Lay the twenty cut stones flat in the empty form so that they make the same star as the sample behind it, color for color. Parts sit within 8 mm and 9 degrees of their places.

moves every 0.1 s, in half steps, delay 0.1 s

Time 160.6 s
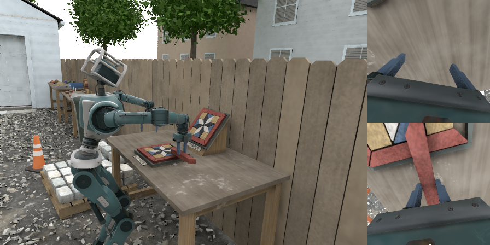C513 R504635615500600500584500554034e478565546 L439636720500600499400500501110e371570751

R487496626501500498500e517502612
R487496626e509508616
R489496628e499512618
R489496628e488510619
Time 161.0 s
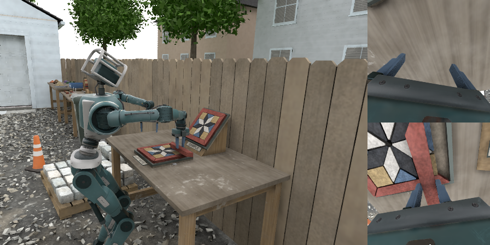C513 R502635643500600500584500554034e481567572 L439636720500600499400500501110e371570751

R489498612501502498500e481510611
R492500592e478516593
R496506561e481514564
R499510536e487512541
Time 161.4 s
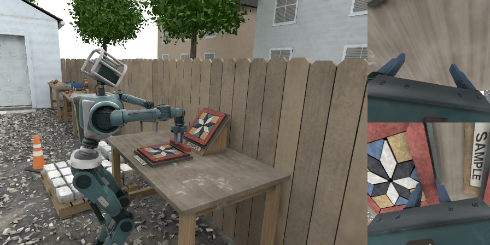C513 R499636663500600500585500553034e476570592 L439636720500600499400500501110e371570751

R501506514e495506519
Re499500504
hold
hold
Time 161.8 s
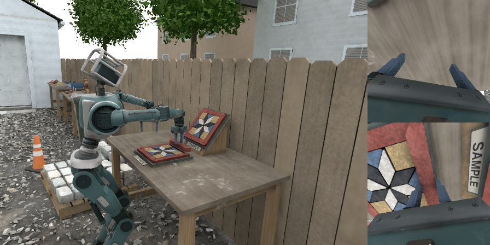C513 R499638665501600501584499553034e475571594 L439636720500600499400500501110e371570751

hold
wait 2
R500494497
hold
hold
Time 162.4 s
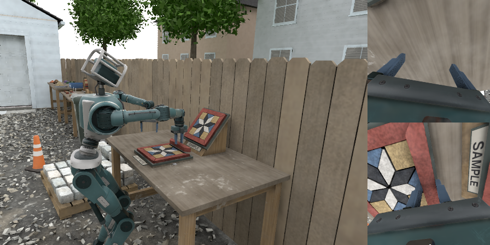C513 R499637665501600501585499553034e476571594 L439636720500600499400500501110e371570751

hold
R497502500500498500500
R496508499
R496516499496498505500
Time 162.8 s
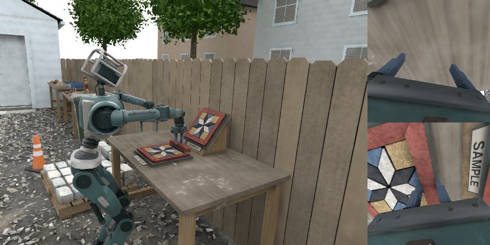C513 R499638665501600501584499554034e476572594 L439636720500600499400500501110e371570751

R498520499495500509500
R498516499495500509500
R498510499496500507500
R498510499494500508500
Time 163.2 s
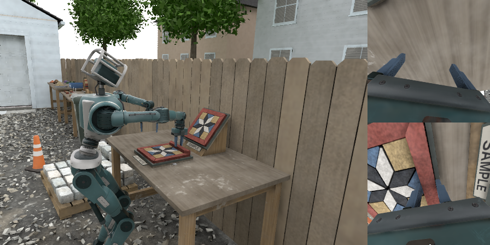C513 R499643664494600497584506554034e474576597 L439636720500600499400500501110e371570751

R500514500492500509500
R499512502494500508500
R500508500
R500504500
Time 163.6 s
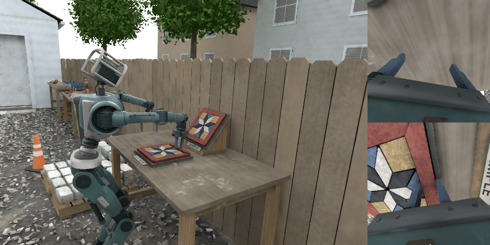C513 R499646664489599493583513554034e472579602 L439636720500600499400500501110e371570751

R500502500
R500498500499500502500
hold
hold
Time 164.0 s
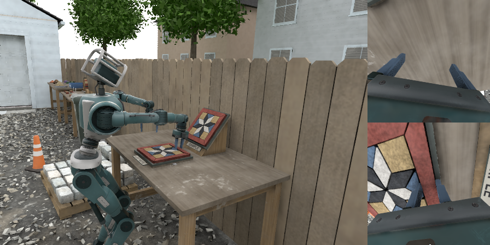C513 R499646664488599493583514554034e472580602 L439636720500600499400500501110e371570751

R499500502500500500510
R500500500500500500509
hold
hold
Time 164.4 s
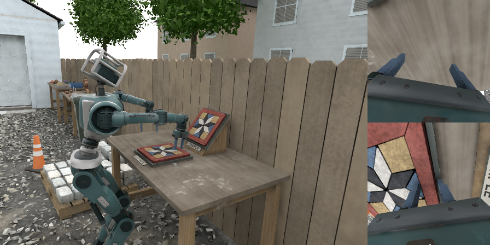C513 R499646665488599493583514554043e471580602 L439636720500600499400500501110e371570751

R498498499
R493476499
R481452498501500498540
R451438496501500498540
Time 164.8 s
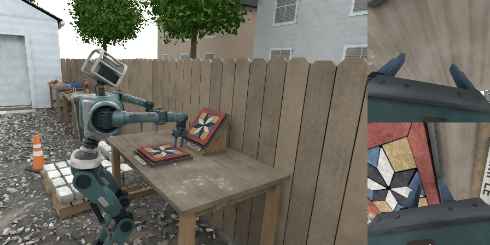C513 R497641664489599493583513554045e473576600 L439636720500600499400500501110e371570751

R421432492503500497540
R402432490503500497540
R397436490503500497540
R394440491503500497538e500444474
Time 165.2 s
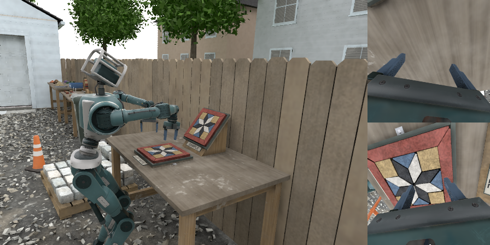C513 R478628662492600495583509554081e476565590 L439636720500600499400500501110e371570751

R394440491504500495500
R395438489504502495500
R394438491503502497500
R394438491503500497500
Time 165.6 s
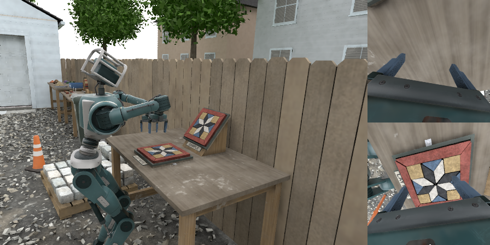C513 R459616660496600498584505554110e475556588 L439636720500600499400500501110e371570751

R395440492
R408446492503500497500
R424456492
R444468496501500498500
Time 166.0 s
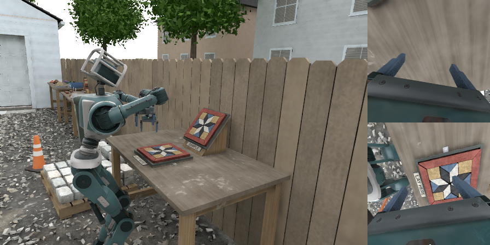C513 R436604658500600500584501554110e470544590 L439636720500600499400500501110e371570751

R464480496
R483490499
hold
R500500500
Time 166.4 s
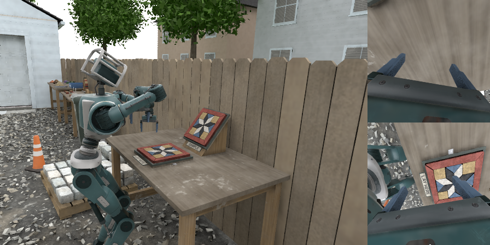C513 R431601657500600500584500554110e468542592 L439636720500600499400500501110e371570751

hold
R500500500
hold
hold
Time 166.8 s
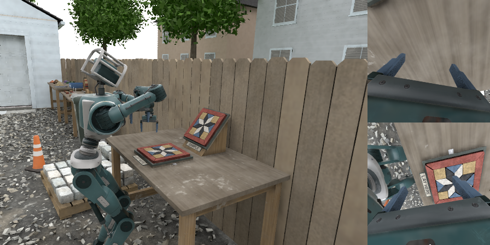C513 R431601657500600500584500554110e469542592 L439636720500600499400500501110e371570751

hold
hold
hold
hold
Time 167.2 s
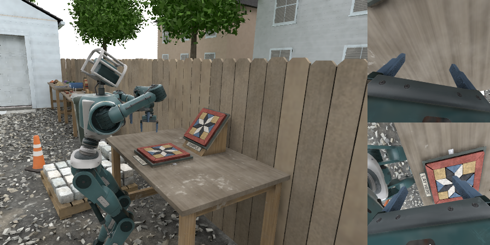C513 R431601657500600500584500554110e469542592 L439636720500600499400500501110e371570751

done
